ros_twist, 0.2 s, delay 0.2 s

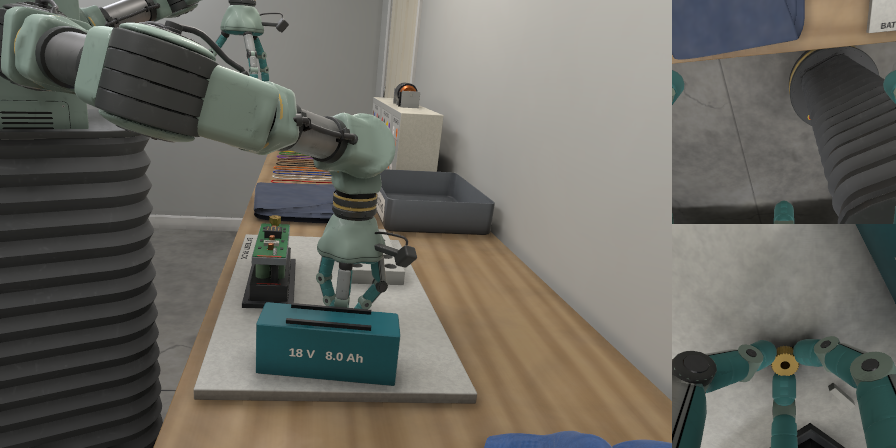R 404 -499 33, 0 0 -100, -99 16 0, 15, tips 0 -15 146, 14 9 146, -13 8 145. L 440 103 330, 0 0 -100, 0 -100 0, 142, tips 0 82 147, 71 -41 147, -71 -41 147. Base. Camera 60 -1074 379, 46 83 -30, 88 -47 6

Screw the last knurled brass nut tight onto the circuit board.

right_twist: {linear: {x: -0.009, y: 0.015, z: 0.080}, angular: {x: 0.01, y: 0.00, z: 1.44}}
right_gripper: {position: 0.001}
right_thumb: {thumb_x: 0.000, thumb_y: 0.000, thumb_z: 0.000}
right_index: {index_x: 0.000, index_y: 0.000, index_z: 0.000}
right_middle: {middle_x: 0.000, middle_y: 0.000, middle_z: 0.000}
left_twist: {linear: {x: 0.000, y: 0.000, z: 0.000}, angular: {x: 0.00, y: 0.00, z: 0.00}}
left_gripper: {position: 0.142}
left_thumb: {thumb_x: 0.000, thumb_y: 0.000, thumb_z: 0.000}
left_index: {index_x: 0.000, index_y: 0.000, index_z: 0.000}
left_middle: {middle_x: 0.000, middle_y: 0.000, middle_z: 0.000}
cmd_vel: {linear: {x: 0.000, y: 0.000}, angular: {z: 0.00}}
